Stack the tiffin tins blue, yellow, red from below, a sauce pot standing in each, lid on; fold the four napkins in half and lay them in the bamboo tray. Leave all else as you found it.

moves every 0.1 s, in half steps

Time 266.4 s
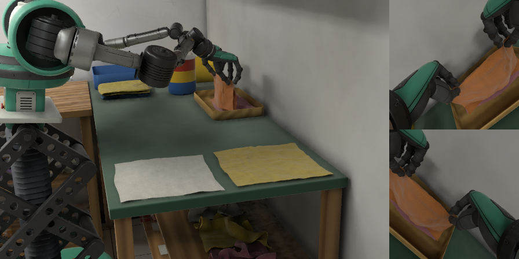C519 R532609696524597510585474546003t515539623i522550626m504562625r488551622l472552609e478576597 L521611737526597503403526497000t515466623i521453625m504449624r488453622l472451609e402581739

R496496499499498502500 L493496500500500503500
R491496499 L490496497
R488494496499500504500 L488496496500502503500
R485496497 L487496498
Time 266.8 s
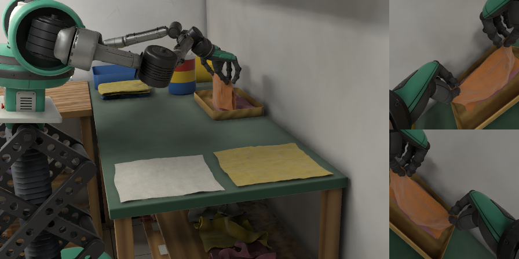C519 R530609696522597510585476546003t515539623i522550626m504562625r488551622l472552609e478576596 L519610736524597503403524497000t515466623i521453625m504449624r488453622l472451609e401581739

R487496498499500504500 L487496498498502503500
R488500496 L487498498498500503500
R491500496 L490500497
R492500497 L492500497500500503500
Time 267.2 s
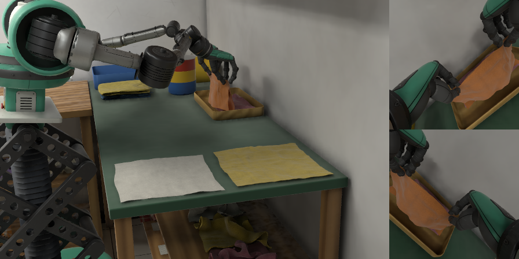C519 R528609695521597510586477546003t515539623i522550626m504562625r488551622l472552609e478576595 L517610736523597502403523497000t515466623i521453625m504449624r488453622l472451609e399581740

R494500498499500502500 L494498498
R497502500 L500502500
R503506502500500500500 L503508502
R510510503500500497500 L510512503500500497500
